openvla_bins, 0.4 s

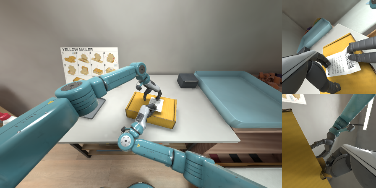R 69 88 535, 66 -6 75, 12 -97 -19, 0, tips 16 38 124, 22 52 126, 4 52 125. L 66 30 604, -11 75 66, -98 3 -19, 65, tips 16 -6 124, 21 -87 125, 4 -86 125. Base. Head 0 42. Camera 1429, 0 -74 -67

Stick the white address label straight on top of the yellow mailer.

128 128 128 128 128 128 81 128 115 127 128 139 128 128 139 128 128 128 128 128 128 128 180 128 128 128 128 128 128 128 128 128 128 128 128 128 128
